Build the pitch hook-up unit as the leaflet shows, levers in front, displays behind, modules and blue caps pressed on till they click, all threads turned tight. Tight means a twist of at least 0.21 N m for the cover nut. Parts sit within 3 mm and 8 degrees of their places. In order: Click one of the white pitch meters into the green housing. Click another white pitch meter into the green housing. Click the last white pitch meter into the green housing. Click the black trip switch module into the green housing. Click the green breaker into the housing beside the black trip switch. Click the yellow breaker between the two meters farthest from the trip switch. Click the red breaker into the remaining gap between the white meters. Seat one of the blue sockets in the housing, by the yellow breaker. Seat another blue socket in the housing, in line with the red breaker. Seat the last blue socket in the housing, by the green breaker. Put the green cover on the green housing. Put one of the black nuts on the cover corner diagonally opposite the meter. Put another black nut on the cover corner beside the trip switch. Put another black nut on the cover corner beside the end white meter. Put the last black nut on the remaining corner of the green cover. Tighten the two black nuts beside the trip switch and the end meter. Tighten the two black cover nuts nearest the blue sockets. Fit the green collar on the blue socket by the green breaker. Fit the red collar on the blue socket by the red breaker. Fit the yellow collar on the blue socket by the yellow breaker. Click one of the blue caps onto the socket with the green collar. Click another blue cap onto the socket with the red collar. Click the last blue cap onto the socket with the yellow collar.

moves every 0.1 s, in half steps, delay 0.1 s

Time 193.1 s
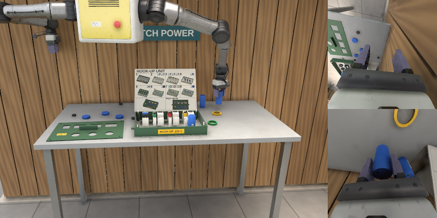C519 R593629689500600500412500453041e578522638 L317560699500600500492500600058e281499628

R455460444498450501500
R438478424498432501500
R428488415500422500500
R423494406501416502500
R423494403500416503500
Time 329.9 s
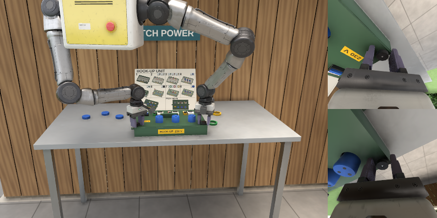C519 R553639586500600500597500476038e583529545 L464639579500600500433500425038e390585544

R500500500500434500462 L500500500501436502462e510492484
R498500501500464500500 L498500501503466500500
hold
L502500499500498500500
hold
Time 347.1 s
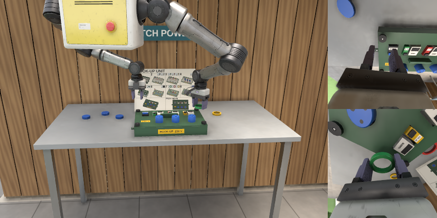C519 R543626613501600500425501567055e574547545 L460619633500600500600500491038e385545649

R374494450500476500500
R372494448501476502500
R374494450500476503500
R375494451498476501500e460548505
R378496452500476500500
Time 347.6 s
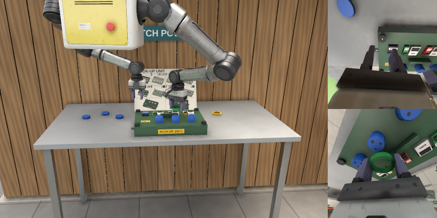C519 R514625601500600500414500551055e568554543 L460619633500600500600500491038e385545649

R395500460500480500500
R419506466500486500500
R452510480500492500500
R478514490500496500500
R495512497
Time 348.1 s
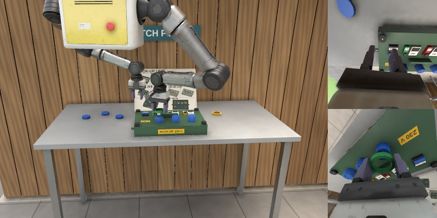C519 R493626593500600501408500539055e557566544 L459619633499600500600500491038e385545649

hold
hold
R501500502
hold
hold
hold
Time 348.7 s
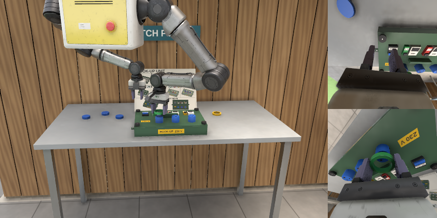C519 R493627593500600501408500539055e556566543 L460619633500600500600500491038e385545649

R500506500
R499512498
R499520498
R500528497
R502534499
R500536500
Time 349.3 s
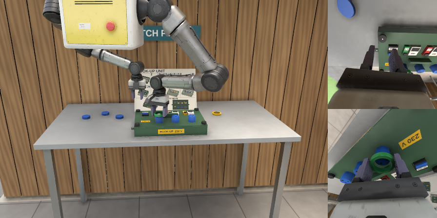C519 R493631593500600501408500539055e555567543 L460619633500600500600500491038e385545649

R500534500
R500532500
R500524500
R500516500
hold
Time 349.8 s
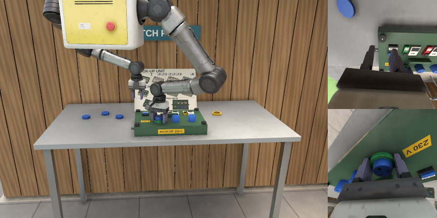C519 R493639593500600500408500539055e553569543 L460619633500600500600500491038e385545649

hold
R500502500
hold
R500502500500500500512
hold
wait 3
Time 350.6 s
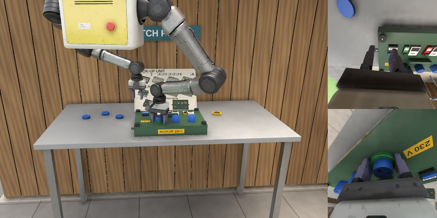C519 R493640592500600500408500538067e553569542 L460619633500600500600500491038e385545649

hold
hold
R500492500
R500478500
R503456503e518488509
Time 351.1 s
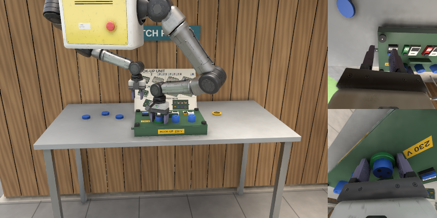C519 R492639592500600500408500538067e553569542 L460619633500600500600500491038e385545649

R506442510500500500505
R515442530
R527456550
R542478580
R554496601
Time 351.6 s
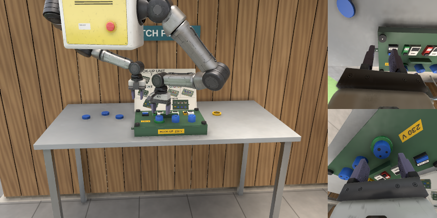C519 R495627598500600501408500539072e557566546 L460619633500600500600500491038e385545649

R559506613
R560508614
R560508614
R560508614
R561506616e487490574
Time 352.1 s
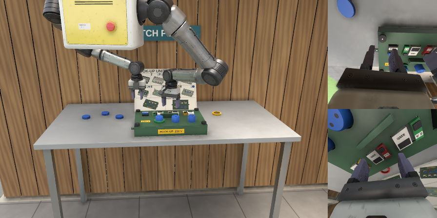C519 R512628629500600500408500538072e557564565 L460619633500600500600500491038e385545649

R560508614e484488577
R555516602500498500500
R545528587
R532546559
R520562536
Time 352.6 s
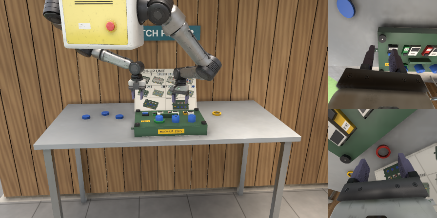C519 R525632653499600499407500538072e552563580 L460619633500600500600500491038e385545649

R508566512
R501556502
R499538498
R500522497
hold
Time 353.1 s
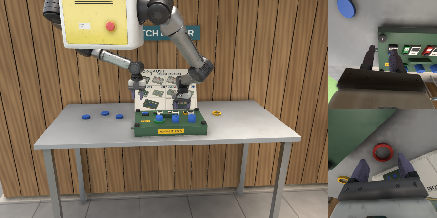C519 R528645658500600500407500538072e544566585 L460619633500600500600500491038e385545649

hold
R500500500
hold
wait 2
R500508503
R501518504500502500500
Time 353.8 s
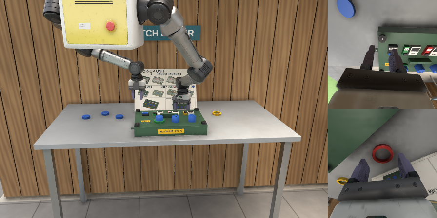C519 R528647658500600500407500538072e544566585 L460619633500600500600500491038e385545649

R501532507
R502538506
R501534504
R500524500
R500512500
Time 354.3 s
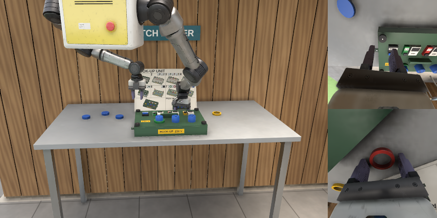C519 R528655659500600500408500538072e538568589 L460619633500600500600500491038e385545649

hold
hold
R500500500500500500460
R500500500500500500460
R500500500500500500460
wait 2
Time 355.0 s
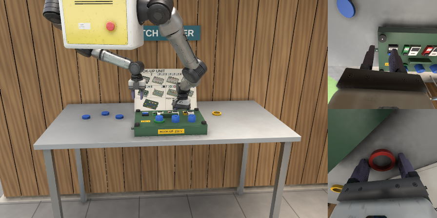C519 R528655659500600500408500538071e538568589 L460619633500600500600500491038e385545649

R500500500500500500460
R500500500500500500460
R500500500500500500490
R500500500500500500490
R500500500500500500490
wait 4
R500488500
R500474500
R502450499
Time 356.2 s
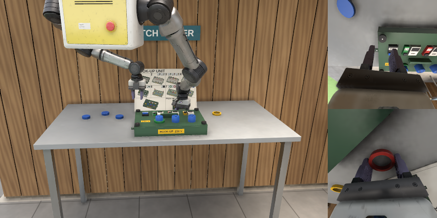C519 R528655659500600500408500538057e538568589 L460619633500600500600500491038e385545649

R502430499
R498420488500496500500
R494422474500492500500e555476469
R486438441500486500500
R482454411498480501500
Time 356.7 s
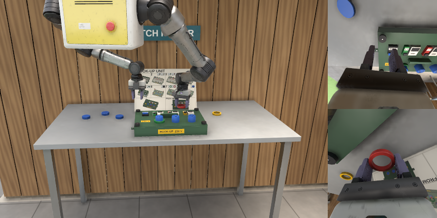C519 R527638657500600501407500536057e549564582 L460619633500600500600500491038e385545649

R477470383497474500500
R475476372498470501500
R474480367498468501500
R473480366498468501500
R471478367497468500500
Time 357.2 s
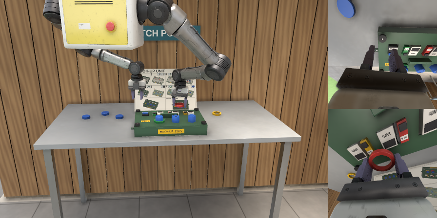C519 R522629629500600501401500514057e563558562 L460619633500600500600500491038e385545649

R472480371498470501500
R476488389498474501500e530466449
R483498412498480501500e520474462
R489506449500488500500e509488479
R493512477500494500500
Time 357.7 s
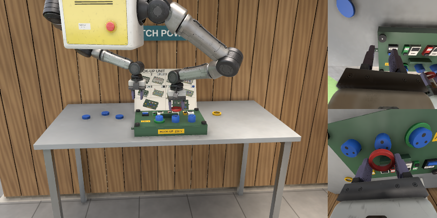C519 R516625599500600500401500490057e571550547 L460619633500600500600500491038e385545649

R498510491
R500506497
hold
hold
hold
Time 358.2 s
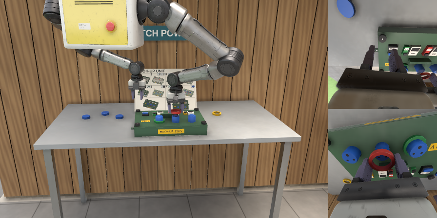C519 R515627596500600500401500487057e571550545 L460619633500600500600500491038e385545649

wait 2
R500506500
R500512500
R500522500
R499528498
R499534498
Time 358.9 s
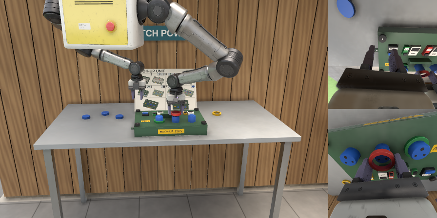C519 R515631596500600500401500487057e570552545 L460619633500600500600500491038e385545649

R500536500
R500536500
R500532500
R500524500
R500516500
